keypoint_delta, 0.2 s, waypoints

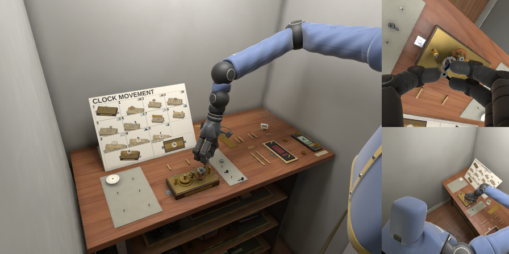R 82 669 826, -16 96 -23, -54 -28 -80, 13, tips 0 -19 159, 15 16 160, -15 17 160. Base. Camera 1630, 2 53 85, 100 -4 0

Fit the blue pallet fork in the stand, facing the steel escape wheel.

R499508503494496486506502508t500505497i500497499m500495498 B500500500
